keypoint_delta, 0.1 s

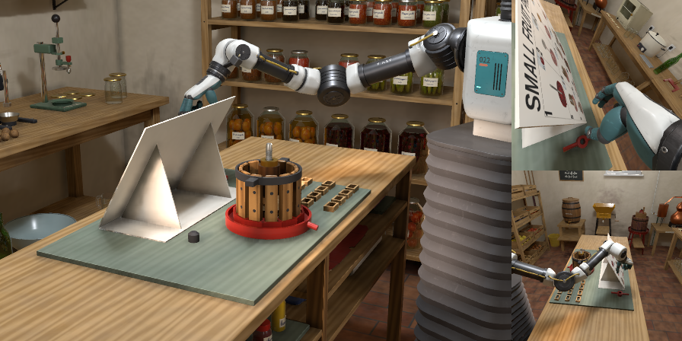R -151 451 1936, 7 99 -14, -94 1 -35, 48, tips 15 15 124, 24 78 125, 7 78 125, -10 40 66, -21 39 60. Base. Camera 639, 0 29 96, 100 0 0

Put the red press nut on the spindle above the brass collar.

R506553530498499496508498495t500500500i500500500m500500500r500500500l501500499 B500500500
